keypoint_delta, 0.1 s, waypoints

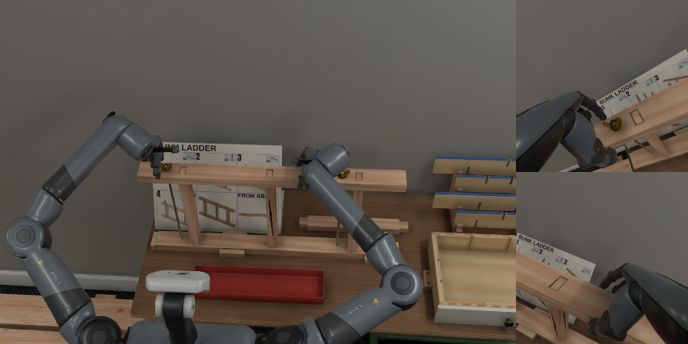R 60 1340 1226, -35 94 3, 9 1 100, 32, tips 17 15 124, 27 81 125, 6 45 64, -14 43 57. L -344 1296 1243, 0 100 0, 11 0 -99, 32, tips 17 -13 124, 27 -80 125, 6 -44 75, -13 -40 67. Base. Camera 1692, -3 73 68, 100 5 0

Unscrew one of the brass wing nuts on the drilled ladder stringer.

R500500499502500517499500486t504533492i497467492m500500500r500500500 L508484509498500495504500505t500500500i500500500m500500499r500500500 B500500500
